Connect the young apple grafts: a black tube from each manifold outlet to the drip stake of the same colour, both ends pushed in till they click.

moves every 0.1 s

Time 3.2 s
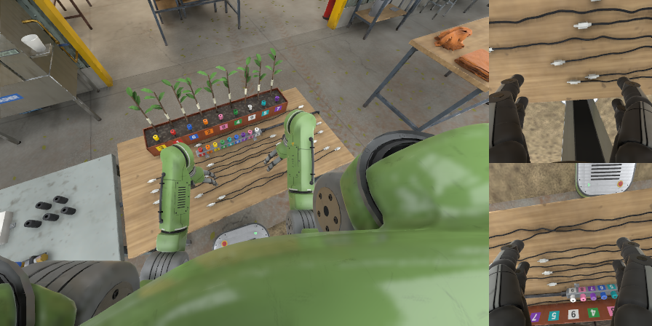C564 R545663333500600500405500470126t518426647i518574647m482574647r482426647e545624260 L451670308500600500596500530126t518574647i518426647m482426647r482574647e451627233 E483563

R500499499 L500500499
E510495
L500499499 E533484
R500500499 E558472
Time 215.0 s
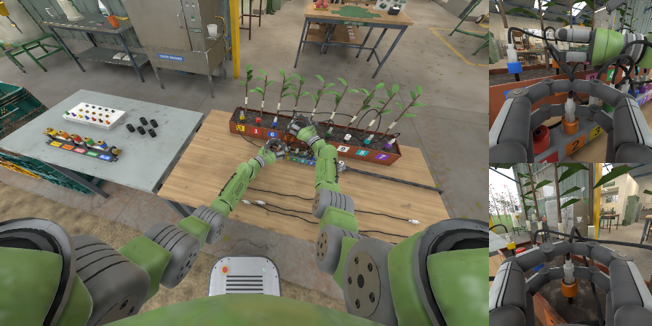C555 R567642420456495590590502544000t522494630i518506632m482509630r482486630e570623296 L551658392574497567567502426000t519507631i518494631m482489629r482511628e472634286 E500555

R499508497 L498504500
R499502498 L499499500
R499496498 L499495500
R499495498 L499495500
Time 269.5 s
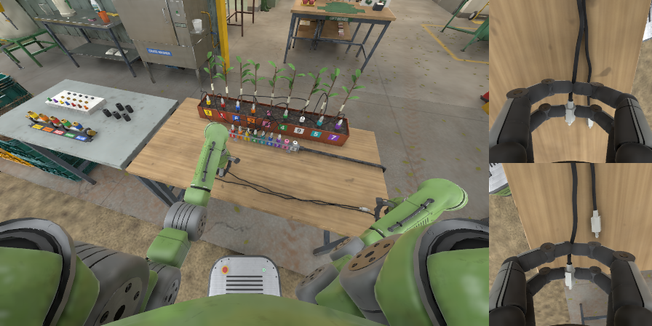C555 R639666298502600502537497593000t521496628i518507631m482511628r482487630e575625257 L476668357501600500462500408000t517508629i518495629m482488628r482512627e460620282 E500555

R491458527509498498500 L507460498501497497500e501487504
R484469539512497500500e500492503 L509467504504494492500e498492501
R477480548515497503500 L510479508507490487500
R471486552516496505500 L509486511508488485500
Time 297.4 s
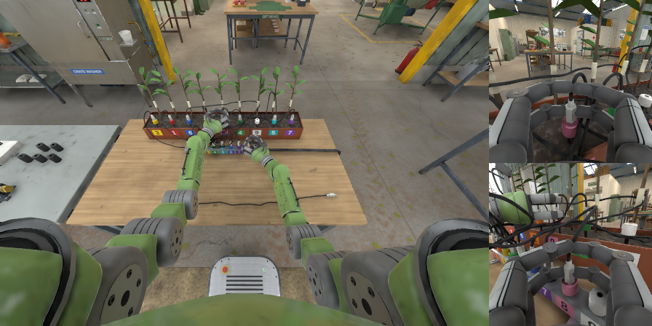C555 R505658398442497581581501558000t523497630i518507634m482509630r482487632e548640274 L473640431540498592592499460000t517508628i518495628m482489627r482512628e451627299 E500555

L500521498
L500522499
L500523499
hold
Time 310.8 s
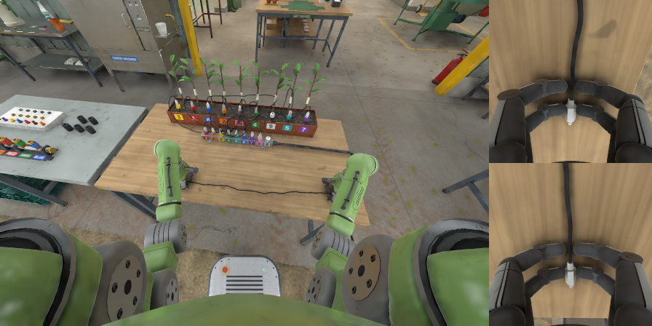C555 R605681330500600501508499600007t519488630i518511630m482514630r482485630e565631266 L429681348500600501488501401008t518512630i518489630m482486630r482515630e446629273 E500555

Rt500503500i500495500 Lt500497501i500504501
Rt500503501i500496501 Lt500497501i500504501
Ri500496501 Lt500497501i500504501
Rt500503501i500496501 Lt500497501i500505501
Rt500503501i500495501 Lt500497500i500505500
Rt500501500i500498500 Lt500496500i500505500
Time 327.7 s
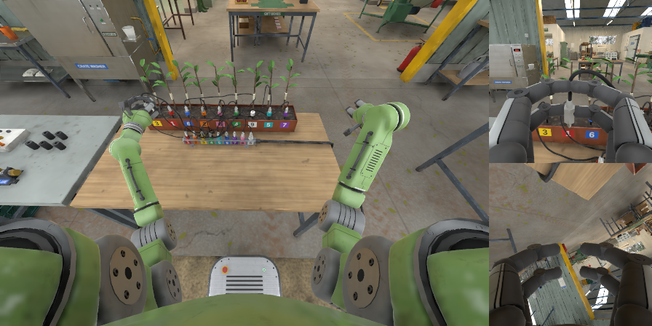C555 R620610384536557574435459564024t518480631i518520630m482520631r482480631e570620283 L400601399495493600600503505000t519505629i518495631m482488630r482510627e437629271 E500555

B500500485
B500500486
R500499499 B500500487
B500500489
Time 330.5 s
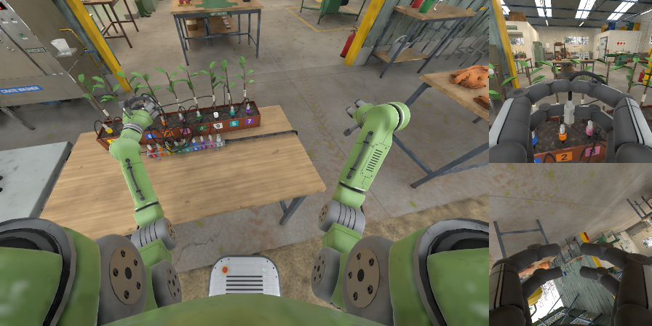C555 R620610384536557574435459564024t518480631i518520630m482520631r482480631e570620283 L400601399495493600600503505000t519506630i518494631m482488630r482510627e437629271 E500555

B500499494
hold
B500500498
B500500498
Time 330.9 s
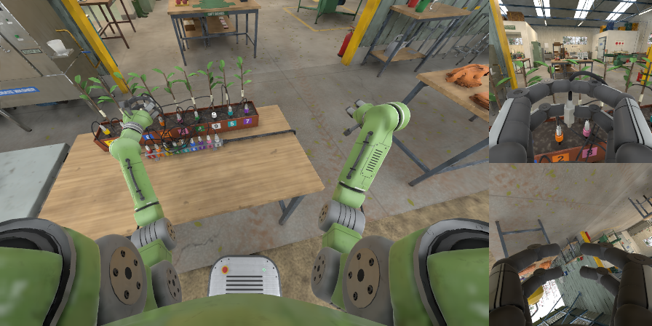C555 R620610384536557574435459564024t518480631i518520630m482520631r482480631e570620282 L400601399495493600600503505000t519506630i518494631m482488630r482510627e437629271 E500555

B500500497
B500500495
B500501492
B500500489
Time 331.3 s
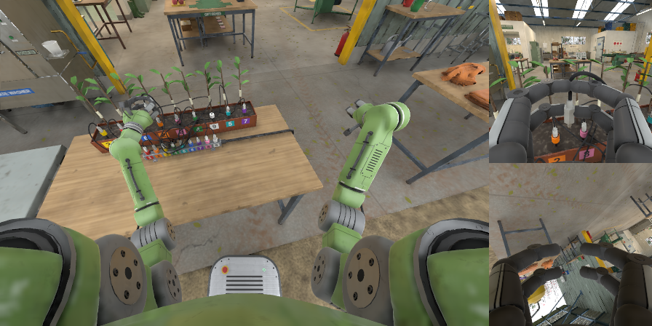C555 R620610384536557574435459564024t518480631i518520630m482520631r482480631e571620283 L400601399495493600600503505000t519506630i518494631m482488630r482510627e437629271 E500555

B500500488
B500500486
B500500485
B500500483
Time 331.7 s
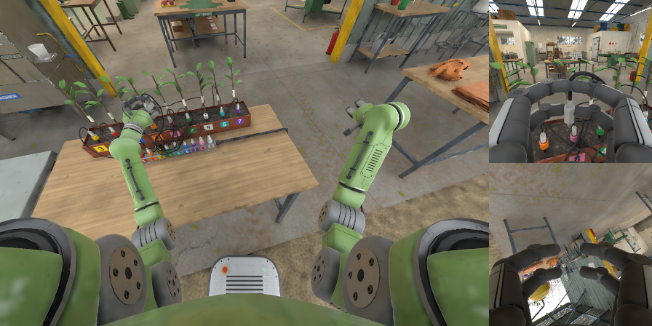C555 R620610384536557574435459564024t518480631i518520630m482520631r482480631e570620283 L400601399495493600600503505000t519506630i518494631m482488630r482510627e437629271 E500555

B500500483
B500500482
B500500482
B500500482
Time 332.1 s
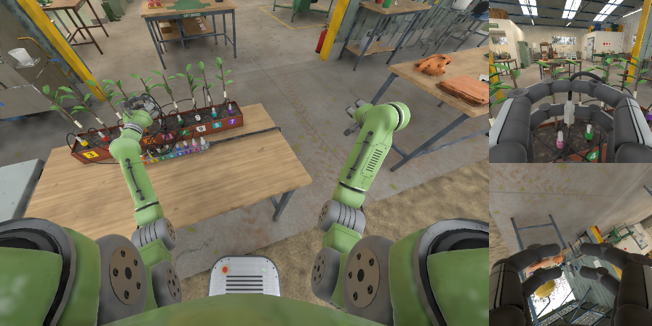C555 R620610384536557574435459564024t518480631i518520630m482520631r482480631e570620283 L400601399495493600600503505000t519506630i518494631m482488630r482510627e437629271 E500555

Lt499476477 B500500483
B500500484
B500500485
Lt500475478i500535464 B500500486
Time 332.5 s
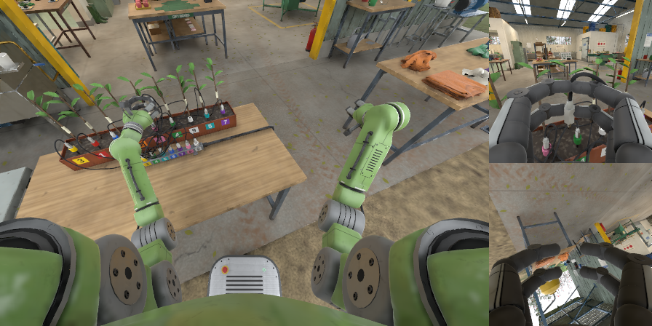C555 R620610384536557574435459564024t518480631i518520630m482520631r482480631e570620283 L400601399495493600600503505000t518507630i518495630m482488630r482510627e437629271 E500555

B500500488
B500500490
B500500492
Li500535463 B500500494
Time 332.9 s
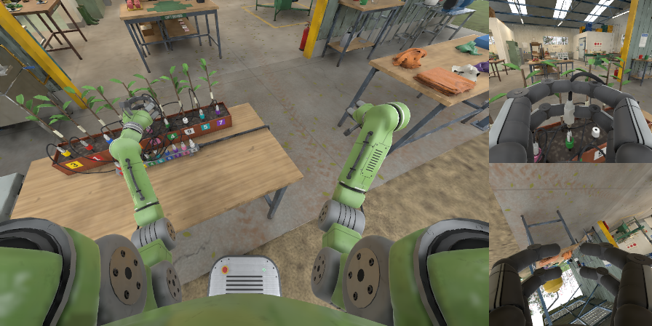C555 R620610384536557574435459564024t518480631i518520630m482520631r482480631e571620282 L400601399495493600600503505000t518507630i518494631m482488630r482510627e437629271 E500555

hold
B500500498
B500500498
B500500496
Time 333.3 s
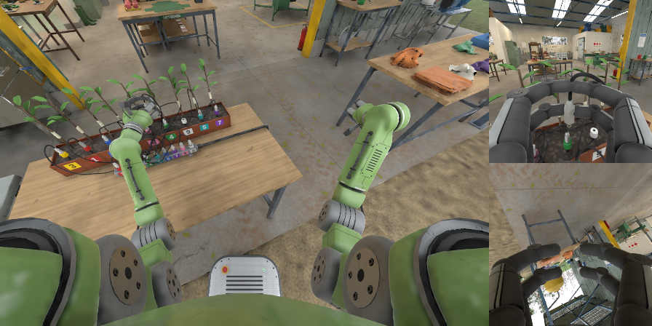C555 R620610384536557574435459564024t518480631i518520630m482520631r482480631e571620282 L400601399495493600600503505000t518507630i518494631m482488630r482510627e437629271 E500555

B500500494
B500500491
B500500489
B500500488
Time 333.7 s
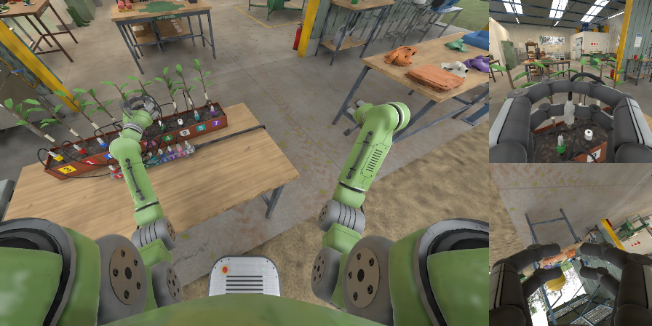C555 R620610384536557574435459564024t518480631i518520630m482520631r482480631e570620283 L400601399495493600600503505000t518507630i518494630m482488630r482510627e437629271 E500555

B500500486
B500500484
B500500483
B500500483
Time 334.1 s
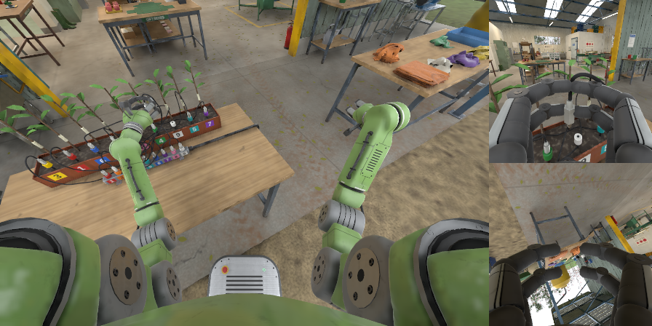C555 R620610384536557574435459564024t518480631i518520630m482520631r482480631e570620283 L400601399495493600600503505000t518507630i518494630m482488630r482510627e437629271 E500555

B500500483
B500500482
B500500483
B500500483
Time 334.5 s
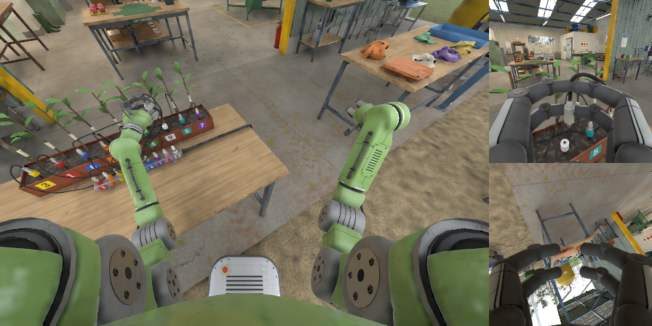C555 R620610384536557574435459564024t518480631i518520630m482520631r482480631e570620283 L400601399495493600600503505000t518507630i518494630m482488630r482510627e437629271 E500555

B500500485
B500500486
B500500488
B500500490
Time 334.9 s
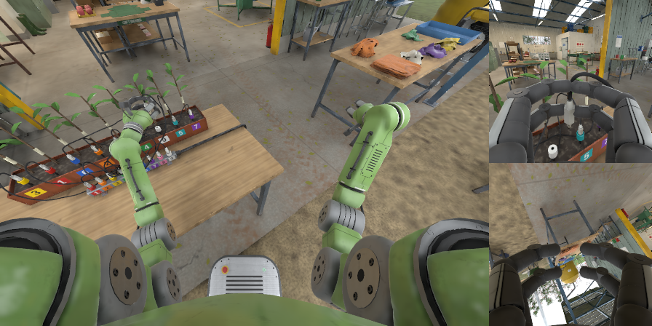C555 R620610384536557574435459564024t518480631i518520630m482520631r482480631e570620283 L400601399495493600600503505000t518507631i518494631m482488630r482510627e437629271 E500555

Lt501475477 B500501492
B500500494
hold
hold
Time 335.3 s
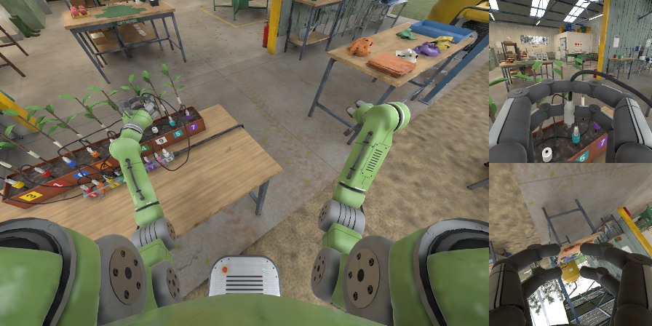C555 R620610384536557574435459564024t518480631i518520630m482520631r482480631e571620282 L400601399495493600600503505000t518506630i518495630m482488630r482510627e437629271 E500555

Lt500476477
hold
hold
hold
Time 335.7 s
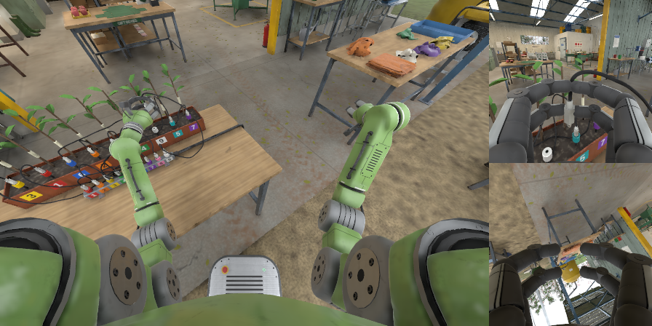C555 R620610384536557574435459564024t518480631i518520630m482520631r482480631e571620282 L400601399495493600600503505000t518506630i518495630m482488630r482510627e437629271 E500555

hold
hold
hold
hold
